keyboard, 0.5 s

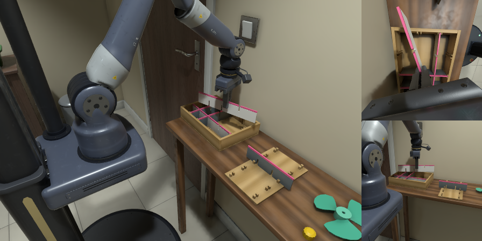R 164 471 793, 0 100 -1, -65 0 -76, 3. Base. Camera 590, -2 56 83, 100 3 0

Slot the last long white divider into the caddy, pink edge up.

> a5 f13 w28 e17 x3
